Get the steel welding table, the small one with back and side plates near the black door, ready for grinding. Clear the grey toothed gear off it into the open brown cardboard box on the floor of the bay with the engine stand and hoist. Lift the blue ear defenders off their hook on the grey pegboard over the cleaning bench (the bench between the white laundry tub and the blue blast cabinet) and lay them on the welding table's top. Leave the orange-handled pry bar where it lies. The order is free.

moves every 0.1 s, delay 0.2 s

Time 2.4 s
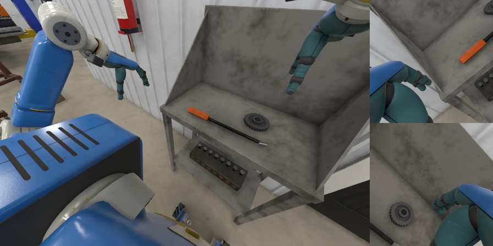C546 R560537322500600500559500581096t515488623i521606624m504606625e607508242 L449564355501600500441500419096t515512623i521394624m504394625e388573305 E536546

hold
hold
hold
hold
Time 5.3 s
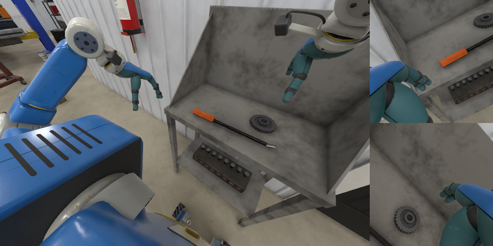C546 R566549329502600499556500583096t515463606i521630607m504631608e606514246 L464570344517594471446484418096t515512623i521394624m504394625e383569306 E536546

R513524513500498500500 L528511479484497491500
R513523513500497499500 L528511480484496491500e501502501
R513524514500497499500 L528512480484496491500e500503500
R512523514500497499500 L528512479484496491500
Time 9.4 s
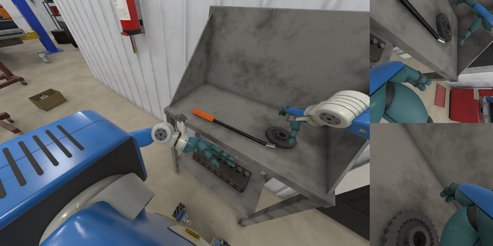C546 R601601338506600500529498596096t515463606i521630607m504631608e620543236 L526595299565488425437436456096t515512623i521394624m504394625e399601308 E536546

R499499499500500500500
R499498499
hold
hold
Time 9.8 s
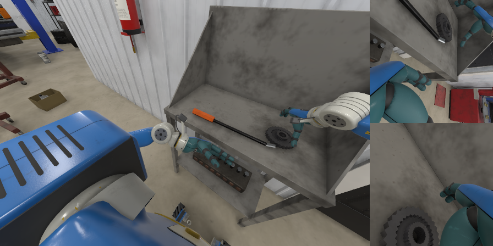C546 R601601337505600500529498596096t515463606i521630607m504631608e621543235 L526595299565488425437436456096t515512623i521394624m504394625e399601308 E536546

R503509500
R505518501
R505523500
R502520500
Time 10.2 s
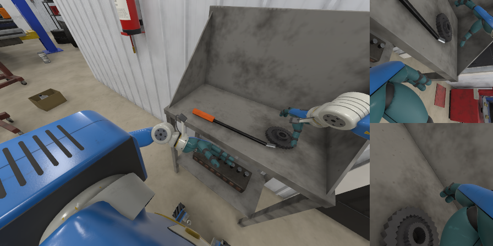C546 R602602337506600500529498596096t515463606i521630607m504631608e621544235 L526595299565488425437436456096t515512623i521394624m504394625e399601308 E536546

R500518499
R499515499
R500509498
hold
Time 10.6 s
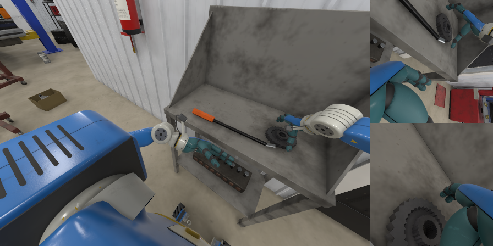C546 R603611338505600500529498596096t515463606i521630607m504631608e621548236 L526595299565488425437436456096t515512623i521394624m504394625e399601308 E536546

hold
hold
Rt500505505i500495504m500495504
hold
R500499499i500496504m500495505
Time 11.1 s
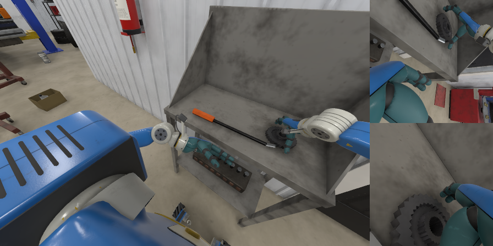C546 R603614337506600500529498596096t515463606i521630607m504631608e621550236 L526595299565488425437436456096t515512623i521394624m504394625e399601308 E536546

Rt500503503i500497503m500495504
Rt500503502i500497503m500495504
Rt500503502i500495504m500494504
Rt500503502i500495504m500495504
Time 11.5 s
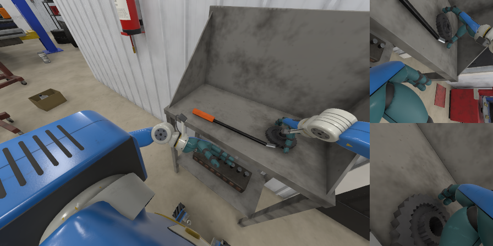C546 R603614337506600500529498596096t515468611i521625611m504625613e621550236 L526595299565488425437436456096t515512623i521394624m504394625e399601308 E536546

Rt500503502i500495504m500495504
Ri500495504m500495504
Rt500502502i500494504m500494504
Rt500503502i500494504m500494503
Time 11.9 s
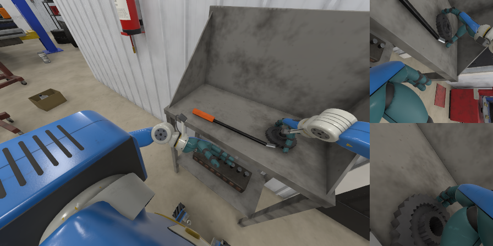C546 R603614337506600500529498596096t515472614i521619616m504618618e621550236 L526595299565488425437436456096t515512623i521394624m504394625e399601308 E536546

Rt500504502i500499500m500494503
Rt500505503m500499500
Rt500504502
Rt500504502
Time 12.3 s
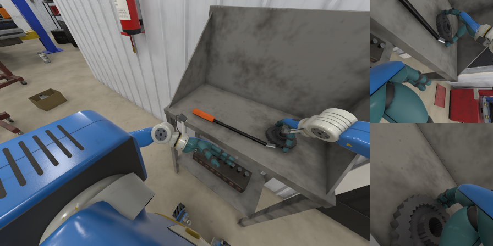C546 R603614338506600500529498596096t515476616i521616619m504613622e621550236 L526595299565488425437436456096t515512623i521394624m504394625e399601308 E536546

Rt500504502
Rt500503502m500499500
hold
hold
Rt500505502
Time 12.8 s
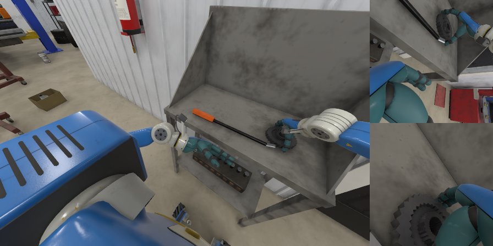C546 R603614337506600500529498596096t515481620i521617618m504614621e621550236 L526595299565488425437436456096t515512623i521394624m504394625e399601308 E536546

hold
Rt500505502
Rt500507502i500495502m500496501
Rt500523505i500484506m500490502
Rt501539504i499475507m500484502
Rt501543503i499473506m500483502
Ri499474506
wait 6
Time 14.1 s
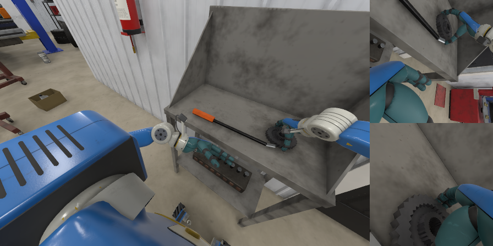C546 R603614337505600500529499596096t515485621i521613619m503612621e621550236 L526595299565488425437436456096t515512623i521394624m504394625e399601308 E536546

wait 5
R500499500t502541502m501483503
R500498500
hold
R500497500
R500496500
R500494500
R500493500
R500492500
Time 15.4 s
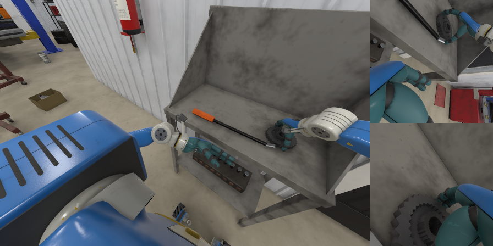C546 R603614337505600499529499596096t515486622i522614618m504613621e621549236 L526595299565488425437436456096t515512623i521394624m504394625e399601308 E536546

R499490499
R499487499
R499483499t499540502i498474506m501482502 L498498498500500500500
R498479499
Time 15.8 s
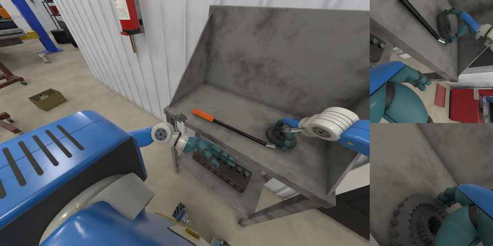C546 R603613337505600499529499596096t517487622i522615618m504613621e620549235 L526595299565488425437436456096t515512623i521394624m504394625e398601308 E536546

R498469498
R498463498
R499456496
R498454490500501500500
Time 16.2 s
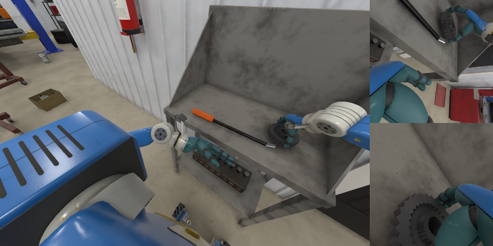C546 R603607337505600500529499596096t517487622i521615618m504613621e620546234 L526595299565488425437436456096t515512623i521394624m504394625e398601308 E536546

R500454478501504500500t498540502
R500460464501506500500
R501468454500508500500
R501471450500508500500
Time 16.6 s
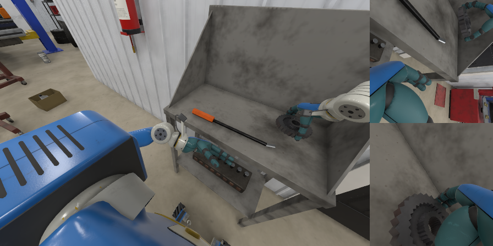C546 R603591333505600500531498595096t517487622i521615618m504613621e621538230 L526595299565488425437436456096t515512623i521394624m504394625e398601307 E536546

R501474449500508500500
R500474449500509500500t498539502m502481502
R500475449499509500500
R500475450499509500500
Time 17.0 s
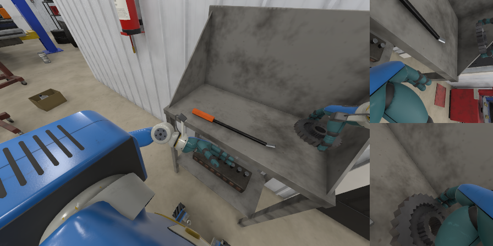C546 R603581314505600500541498591096t516487622i521615618m504613621e622532213 L526595299565488425437436456096t515512623i521394624m504394625e398601308 E536546

R500476453500508500500
R500477458500507500500
R500481465499506500500
R500483471499505500500
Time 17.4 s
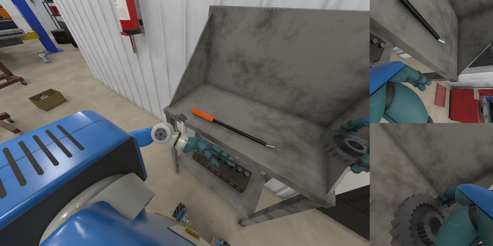C546 R604573294505600500552498585096t515487622i522615618m504613621e620527195 L526595299565488425437436456096t515512623i521394624m504394625e398601308 E536546

R499487479500504500500
R499489486
R499492492
hold
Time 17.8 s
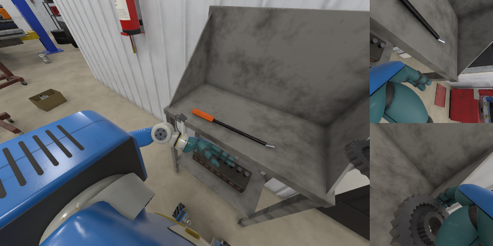C546 R604568282505600499558498581096t515487622i522615618m504614621e617525184 L526595299565488425437436456096t515512623i521394624m504394625e398601308 E536546

hold
hold
hold
R497494499500501499500
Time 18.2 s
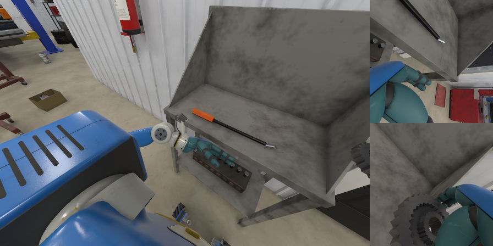C546 R605567281505600499559498581096t515487622i522615618m504614621e616525182 L526595299565488425437436456096t515512623i521394624m504394625e398601308 E536546

R496494499
hold
R497494499
hold
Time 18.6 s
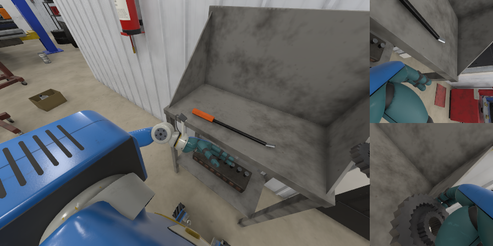C546 R604567281505600498559498581096t515487622i522615618m504614621e616525182 L526595299565488425437436456096t515512623i521394624m504394625e398601308 E536546

hold
Le503507497
Re499497500 Le509521486
Rt499538502i498473506 Le515532477
Le519535473
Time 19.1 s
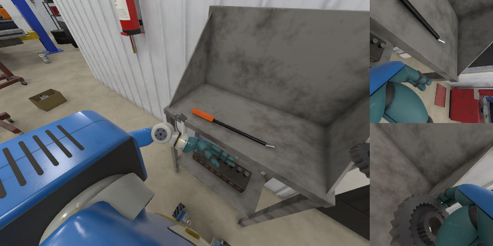C546 R604567281505600498559498581096t515487622i522615618m504614621e616524182 L526595299565488425437436456096t515512623i521394624m504394625e398601308 E536546

Le522534472
Le525532472
Rm501480503 Le528530472
Le531528472
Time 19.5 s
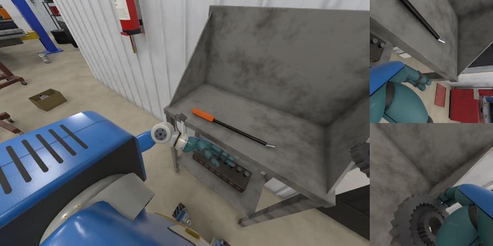C546 R604567281505600498559498581096t515487622i522614618m504613621e616524182 L526595299565488425437436456096t515512623i521394624m504394625e405615297 E536546

Le534525472
Le536522473
Le538520474
Le539517475
